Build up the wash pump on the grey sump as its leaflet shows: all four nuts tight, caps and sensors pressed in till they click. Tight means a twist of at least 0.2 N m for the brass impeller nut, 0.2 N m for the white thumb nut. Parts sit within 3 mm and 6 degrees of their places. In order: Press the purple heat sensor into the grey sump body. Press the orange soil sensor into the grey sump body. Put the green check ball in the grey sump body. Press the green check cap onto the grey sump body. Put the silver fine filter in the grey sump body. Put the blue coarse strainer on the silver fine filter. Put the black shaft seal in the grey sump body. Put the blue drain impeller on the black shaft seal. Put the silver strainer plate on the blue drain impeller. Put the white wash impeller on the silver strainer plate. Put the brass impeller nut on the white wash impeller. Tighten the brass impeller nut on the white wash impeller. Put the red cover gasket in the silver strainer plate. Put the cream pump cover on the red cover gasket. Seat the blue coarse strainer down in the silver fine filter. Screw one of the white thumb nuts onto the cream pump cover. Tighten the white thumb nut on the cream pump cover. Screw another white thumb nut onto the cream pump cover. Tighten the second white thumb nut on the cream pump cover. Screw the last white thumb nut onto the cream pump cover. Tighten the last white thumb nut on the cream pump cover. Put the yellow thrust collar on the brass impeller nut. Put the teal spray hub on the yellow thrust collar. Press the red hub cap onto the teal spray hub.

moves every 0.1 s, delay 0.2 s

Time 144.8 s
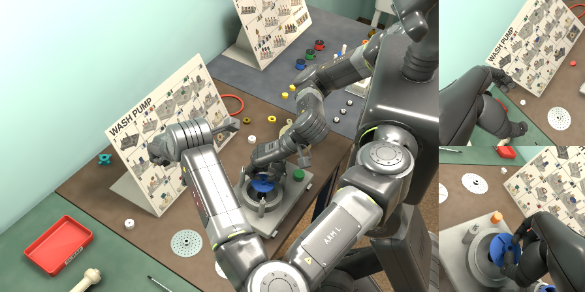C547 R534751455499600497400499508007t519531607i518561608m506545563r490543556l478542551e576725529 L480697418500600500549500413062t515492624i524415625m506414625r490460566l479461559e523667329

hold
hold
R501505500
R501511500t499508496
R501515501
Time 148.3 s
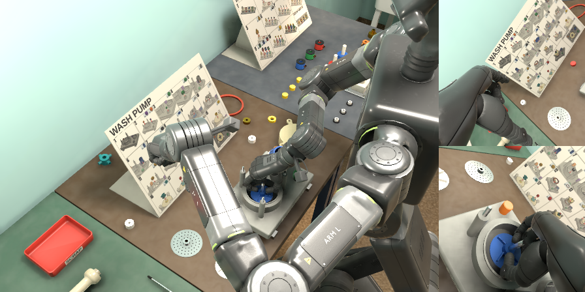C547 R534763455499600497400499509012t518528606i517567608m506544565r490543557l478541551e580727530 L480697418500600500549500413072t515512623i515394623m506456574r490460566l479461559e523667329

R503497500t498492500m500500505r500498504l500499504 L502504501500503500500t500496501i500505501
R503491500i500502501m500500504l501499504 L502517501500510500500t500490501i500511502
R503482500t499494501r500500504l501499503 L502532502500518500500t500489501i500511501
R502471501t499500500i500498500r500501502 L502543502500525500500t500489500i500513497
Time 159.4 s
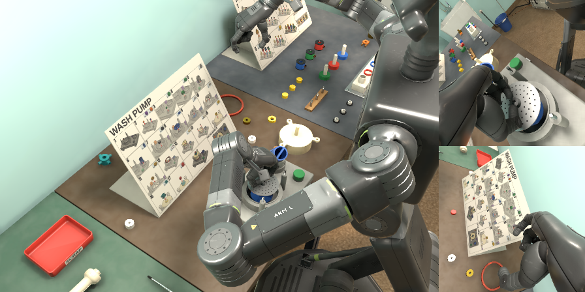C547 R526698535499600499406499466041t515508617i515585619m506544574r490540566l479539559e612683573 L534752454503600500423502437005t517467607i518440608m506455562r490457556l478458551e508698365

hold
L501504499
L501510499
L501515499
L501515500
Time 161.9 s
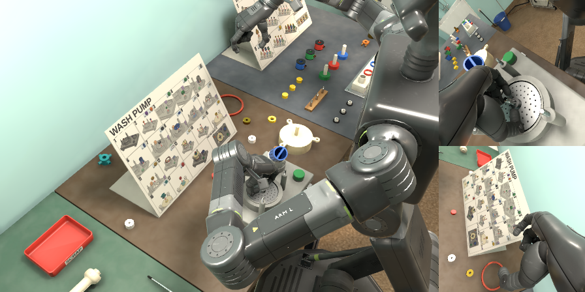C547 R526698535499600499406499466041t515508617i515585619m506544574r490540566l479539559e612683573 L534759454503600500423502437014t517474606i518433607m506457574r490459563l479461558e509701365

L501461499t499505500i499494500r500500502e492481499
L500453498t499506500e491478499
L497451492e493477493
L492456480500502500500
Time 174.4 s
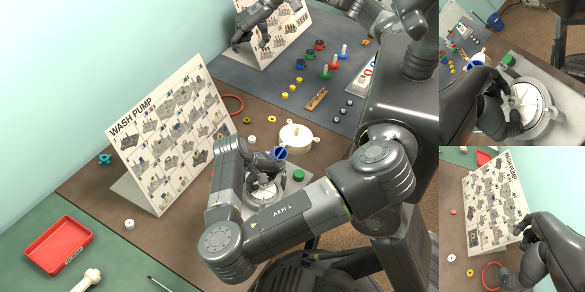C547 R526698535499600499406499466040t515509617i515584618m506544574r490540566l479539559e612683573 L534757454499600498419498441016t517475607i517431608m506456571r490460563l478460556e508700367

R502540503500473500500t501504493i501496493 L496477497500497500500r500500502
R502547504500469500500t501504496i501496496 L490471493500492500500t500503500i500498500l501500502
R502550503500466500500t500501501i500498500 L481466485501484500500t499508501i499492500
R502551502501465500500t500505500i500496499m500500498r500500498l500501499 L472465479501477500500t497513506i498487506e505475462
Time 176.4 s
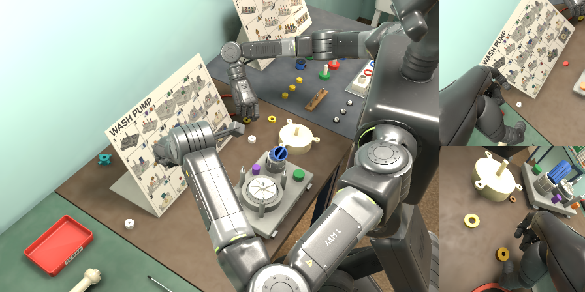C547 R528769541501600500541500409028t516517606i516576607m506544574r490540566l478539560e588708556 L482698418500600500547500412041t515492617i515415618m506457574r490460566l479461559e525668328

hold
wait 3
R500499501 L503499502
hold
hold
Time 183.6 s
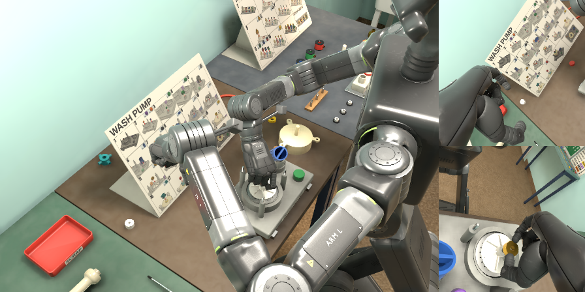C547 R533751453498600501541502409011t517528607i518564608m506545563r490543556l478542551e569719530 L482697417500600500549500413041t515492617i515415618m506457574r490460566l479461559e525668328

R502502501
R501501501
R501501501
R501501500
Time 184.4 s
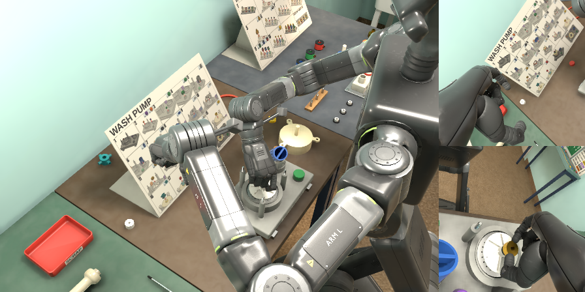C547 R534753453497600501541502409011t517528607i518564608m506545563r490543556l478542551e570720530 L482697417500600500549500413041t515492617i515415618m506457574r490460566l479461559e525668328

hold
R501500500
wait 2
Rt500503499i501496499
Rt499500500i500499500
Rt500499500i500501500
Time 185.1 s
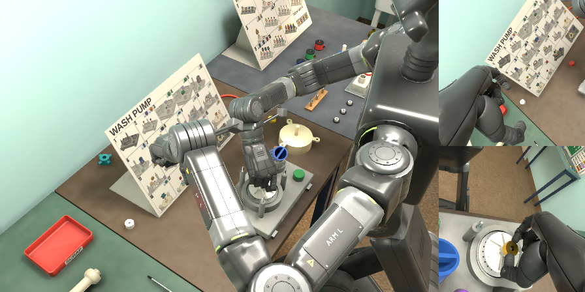C547 R534753453497600501541502409013t518527607i517565608m506545563r490543556l478542551e571720530 L482697417500600500549500413041t515492617i515415618m506457574r490460566l479461559e525668328

Rt500498500i500502500
R501500500t500497500i500502500
Rt499497500i499503499
Rt499494500i499506500m500499504r500498504l501498502
Ri499505500m500498507r500499503l500499503
Rt500498500m500498507r500498507l501498506
Rm500500506r500500504l500500504
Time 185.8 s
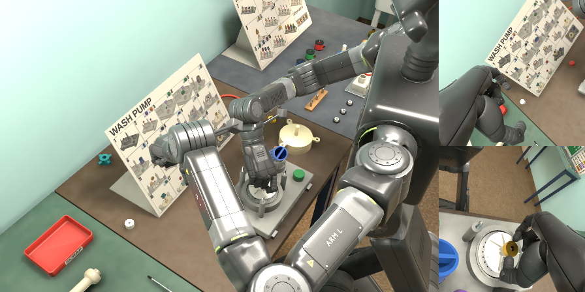C547 R534753453497600501541502409020t517522607i517570608m506544565r490542558l478541552e571720530 L482697417500600500549500413041t515492617i515415618m506457574r490460566l479461559e525668328

R501496501m500501505r500500504l500500502
R501491501r500500502l500500502
R501483501r500500502
R502475501499500499500
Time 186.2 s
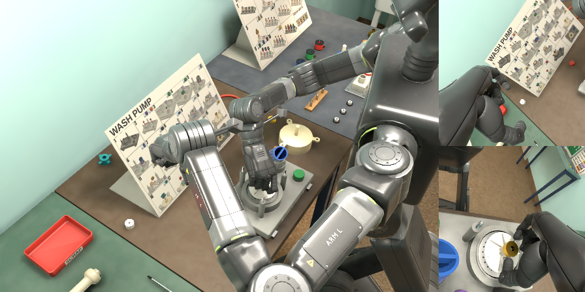C547 R534753453497600501541502409022t517521607i517572608m506543573r490542563l478540557e570720530 L482697417500600500549500413041t515492617i515415618m506457574r490460566l479461559e525668328

R502471502499500498500r500499501l501500501
R502471502r500499501
R502478502500500498500
R502488501r500500501l500499501
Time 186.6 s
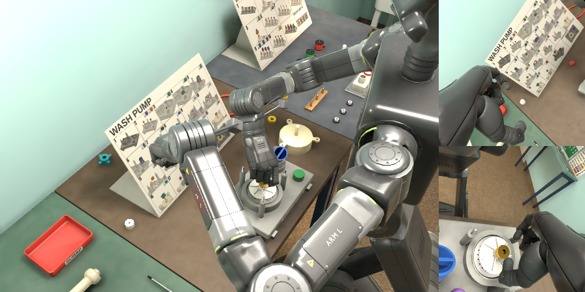C547 R534743453499600500541500409022t517521607i517572608m506544574r490541565l479540559e567716531 L482697417500600500549500413041t515492617i515415618m506457574r490460566l479461559e525668328

Rr500500501
hold
hold
R501499501t500500501i500501502m500500501
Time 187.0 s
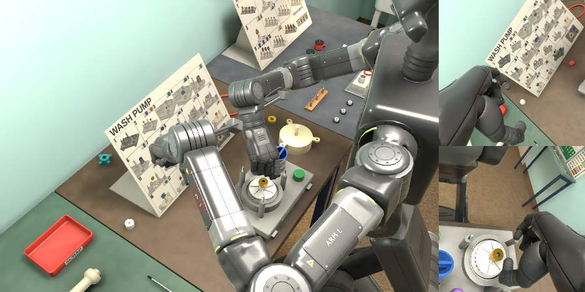C547 R535739453500600500541500409022t517521607i517572608m506544574r490540566l479539560e566715531 L482697417500600500549500413041t515492617i515415618m506457574r490460566l479461559e525668328

Rt501495508i500508510m499501512
Rt501484516i501521516m498514535
Rt501473515i505528513m499537546
Rt497473507m501557536
Rt498484501i506508501m502542517
Rt498493499i504504499m502526502
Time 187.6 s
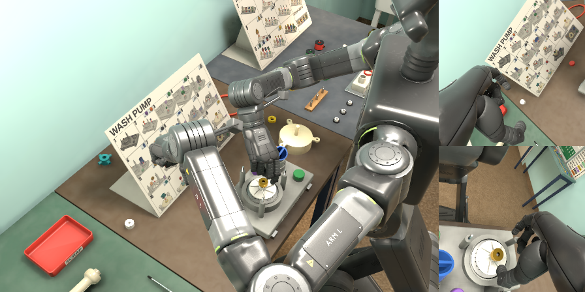C547 R534739453500600500541500409068t518500624i519599625m504567618r490540566l479539560e566715531 L482697417500600500549500413041t515492617i515415618m506457574r490460566l479461559e525668328

Rt499497499i502503499m500511499
Rm500507499
Rt500509501i500495500m500493500
Rt500515501i500489500m500488500
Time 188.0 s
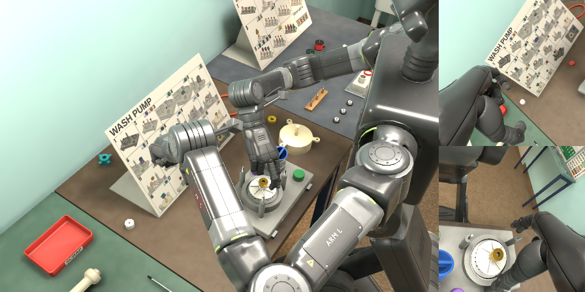C547 R534739453500600500541500409096t515488623i524604625m506604625r490540566l479539560e566715531 L482697417500600500549500413041t515492617i515415618m506457574r490460566l479461559e525668328

Rt500516501m500488500
Rt500513500i500494499m500489500
Rt500513500i500493499m500488500
Rt500514500i500489500m500488500
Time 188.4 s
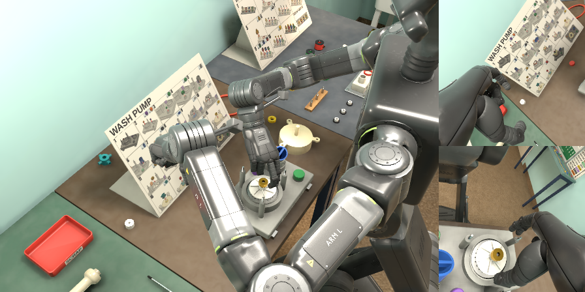C547 R534739453500600500541500409074t515504624i523592626m506593625r490540566l479539560e566715531 L482697417500600500549500413041t515492617i515415618m506457574r490460566l479461559e525668328

Rt500513500i500489500m500488500
Ri500488500m500489500
Rt500502500i500490500m500495500
Rt500501500i500495500m500496500
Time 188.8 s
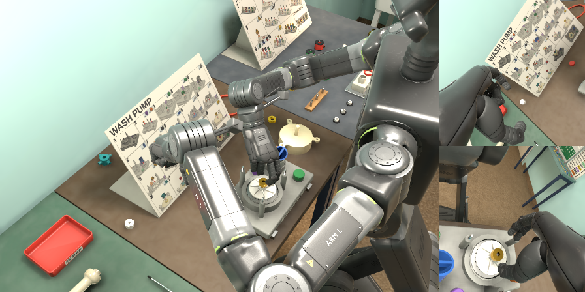C547 R534739453500600500541500409045t515519624i523581626m506577626r490540566l479539560e566715531 L482697417500600500549500413041t515492617i515415618m506457574r490460566l479461559e525668328

Ri500499500
Rt500505499i500498499m500495499r500500498l500501499
R501504500t500501500i500499500m500499500r500499500l500501500
R501513500i500499500m500501500r500500501
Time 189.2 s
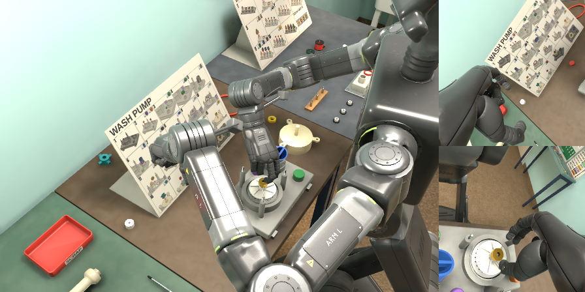C547 R534739453500600500541500409037t515521624i523574625m506572625r490540566l479539560e566715531 L482697417500600500549500413041t515492617i515415618m506457574r490460566l479461559e525668328

R501520501r500500501
R501522501
R501519501
R501514501
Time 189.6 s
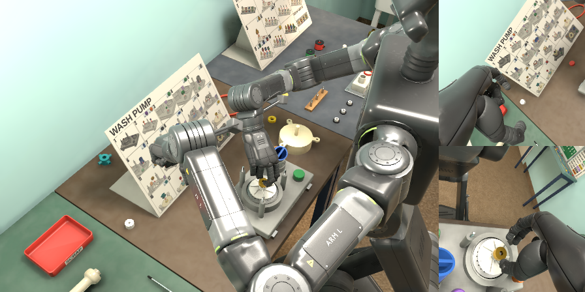C547 R534745453500600500541500409035t515522624i523572625m506572625r490540566l478540560e568718531 L482697417500600500549500413041t515492617i515415618m506457574r490460566l479461559e525668328

R501509500
hold
hold
hold
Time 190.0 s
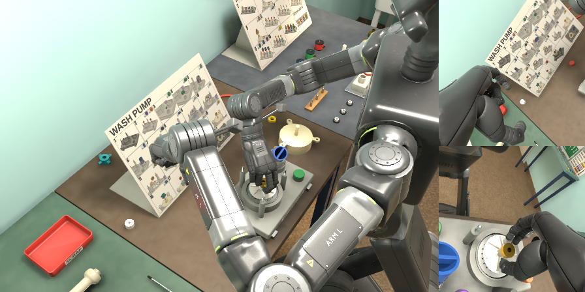C547 R534750453500600500541500409035t515522624i523572625m506572625r490540566l478540560e570719530 L482697417500600500549500413041t515492617i515415618m506457574r490460566l479461559e525668328

Rt500505500i500495500m500495500
hold
Rt500505500i500495500m500495500
Rt500504500i500495500m500495500
Rt500499500i500495500m500495500
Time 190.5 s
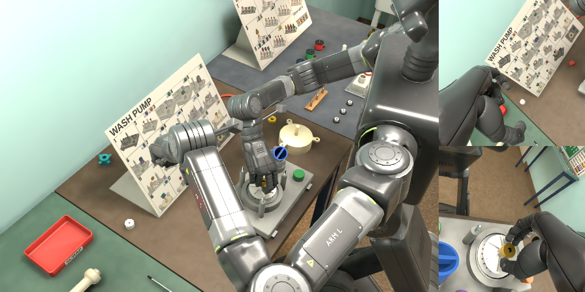C547 R534750453500600500541500409027t515526624i523568625m506568625r490540566l478540560e570719530 L482697417500600500549500413041t515492617i515415618m506457574r490460566l479461559e525668328

Ri500495500m500495500
Ri500499500m500495500
Rt500505499i500498499m500498499
Rt500510498i500496499m500497498r500500498l501500498
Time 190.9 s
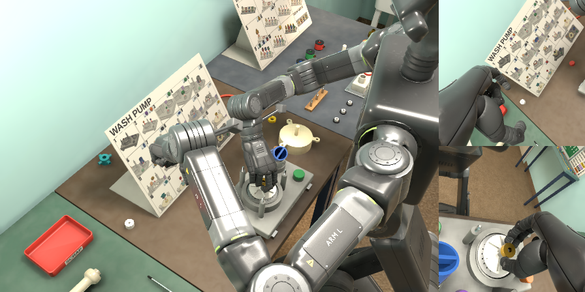C547 R534750453500600500541500409022t515526624i524563626m506563626r490540566l478540560e570719530 L482697417500600500549500413041t515492617i515415618m506457574r490460566l479461559e525668328

R501500502t501513497i499495498m500496497r500500497
Rt501509498i499496499m500496498r500500497l501500497e497494505
Rm500495498r500500497e491482512
Ri499495499r500500497l500500498e487473517
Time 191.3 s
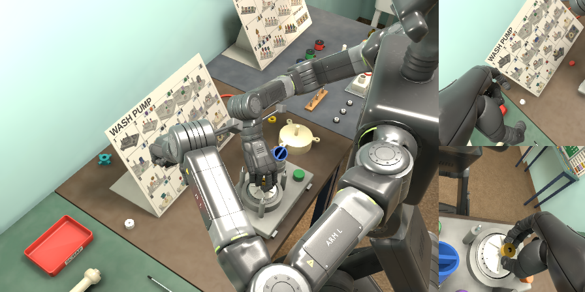C547 R534750453500600500541500409019t515528624i524563625m506562625r490540564l479540557e569719531 L482697417500600500549500413041t515492617i515415618m506457574r490460566l479461559e525668328

Rr500500497l500500498e485468517
Rt501510498r500500497l500500498e485468515
Rt501511497i499494498m500494498r500500497l500501498e485466513
Rt501512497i499493498l500501498e486466510
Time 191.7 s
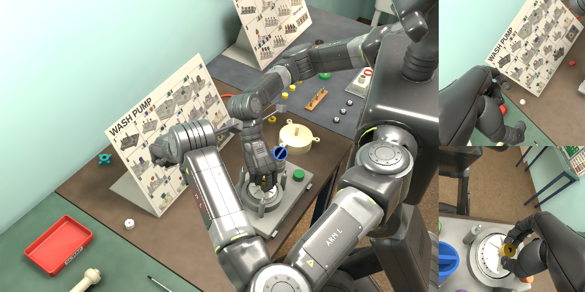C547 R534750453500600500541500409019t515528624i523563625m506562625r490540560l479540555e564707538 L482697417500600500549500413041t515492617i515415618m506457574r490460566l479461559e525668328

R501499501500515500500r500501498l500501498e498476515
R501499501500536500500l500501498
R501499501499548500500r500501499e521496525
R502499501499549500500
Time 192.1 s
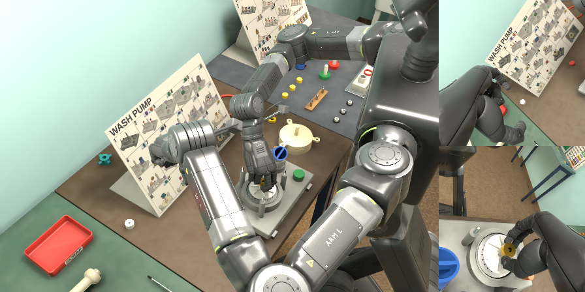C547 R534750453500600501520501402019t515529624i524563625m507562625r490541558l478541552e563697544 L481697417500600500549500413041t515492617i515415618m506457574r490460566l479461559e525668328

R502499501499548500500t502512497r499501499
R502500500500548500500
R501500500500550500500
R501499500500553501500t503512497m499493497r500502499l500500499
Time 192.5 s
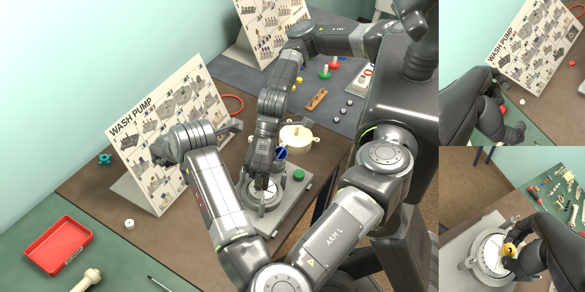C547 R534750454501600500455500411019t514529624i524563625m507563625r490542557l478542551e571701549 L482697417500600500549500413041t515492617i515415618m506457574r490460566l479461559e525667328

R502499500500554501500
R501499500500554500500
R501499500500554500500
R501499500501555500500e495535444
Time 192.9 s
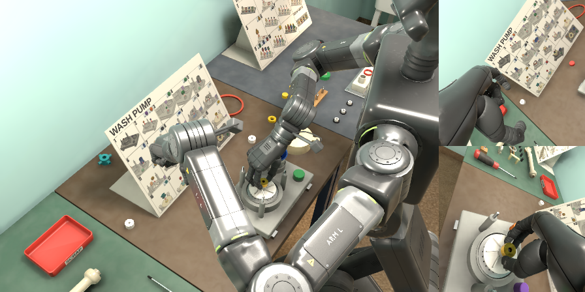C547 R534750454500600499406500465019t514529624i524563625m506562625r490543556l478542551e575718539 L482697417500600500549500413041t515492617i515415618m506457574r490460566l479461559e525667328

R501499499501551500500e489523447
R501499498500535500500e473495470
R501498497500521500500e450459493
R501499500501514500500t505512497e441439500
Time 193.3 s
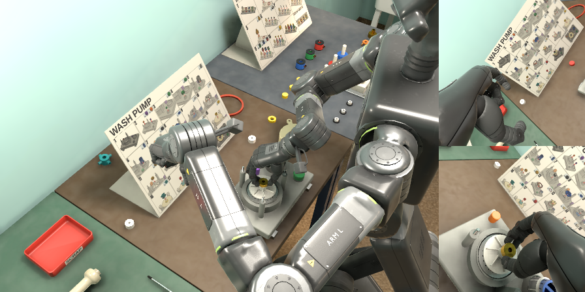C547 R534750453500600499404500529019t513529624i523563625m506563625r490543556l478542551e571725521 L482697417500600500549500413041t515492617i515415618m506457574r490460566l479461559e525668328

R501499501501513499500e454447494
R501499500500514499500e468460489
R501499499500514499500m500495499e476469486
R501499500500513499500e480473485
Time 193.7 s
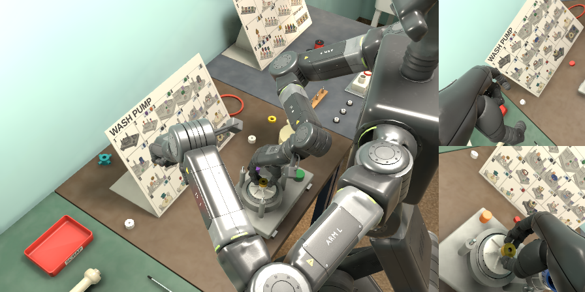C547 R534750454499600499412500547019t514529624i523563625m506562625r490543556l478542551e552705520 L482697417500600500549500413041t515492617i515415618m506457574r490460566l479461559e525668328

R501499500500515499500e482475483
R501499499500527499500e478467473
R501499499500539500500t503510497i499494498e478464465
R501499499501534500500t501504499i500497499m500498499e485474472
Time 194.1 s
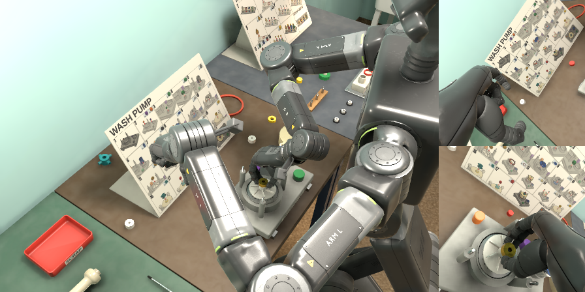C547 R534750454500600499426501567019t515529624i524563625m506562625r490543556l478542551e545694514 L482697418500600500549500413041t515492617i515415618m506457574r490460566l479461559e525668328

Rt500499500i500501500m500501500
R501500500500487499500t500499500i500501500m500501500e502502506
R501500500499461500500t501498500i500502500m500501500e508508524
R501499501500447500500t500498500i500502500m500502500e507495534
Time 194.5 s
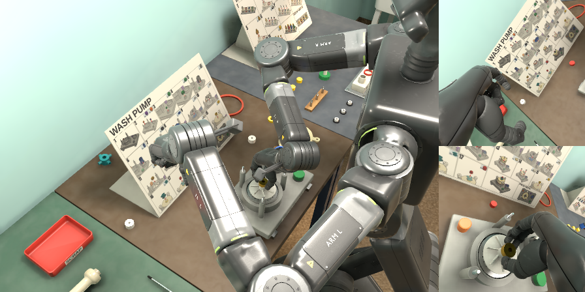C547 R534751453500600500443500582022t514527624i524564625m506564626r490543556l478542551e541687508 L482697417500600500549500413041t515492617i515415618m506457574r490460566l479461559e525667328

R501498501500444501500t500496500i500505500m500505500
R501498500500443501500t500496500i500505500m500507499r500499502l500499501e503459536
R501499500500444500500r500498506l501498505e506453536
R501499500500444500500i500502500m501502500r500498504l501499504e510452536
